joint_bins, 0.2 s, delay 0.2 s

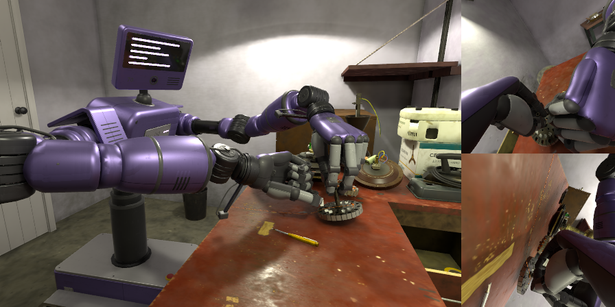R joints -51 111 64 123 31 -20 -17, 908 -355 55, 94 -10 -32, 7 99 -10, 0, tips 27 70 196, 32 94 198, 11 79 110, -18 75 98, -39 74 89. L joints 105 -19 -48 39 68 -65 -18, 941 -349 98, 7 -23 -97, -39 89 -24, 0, tips 26 -68 217, 41 -89 219, 11 -97 219, -18 -75 98, -39 -73 89. Torso joints 131. Camera 796 -1157 377, -20 95 -22, 98 20 -1

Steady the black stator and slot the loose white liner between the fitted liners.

128 129 127 127 128 128 128 0 128 128 128 128 128 128 128 128 128 128 128 128 128 128 128 128 128 128 128 128 128 128 0 128 128 128 128 128 128 128 128 128 128 128 128 128 128 128 128
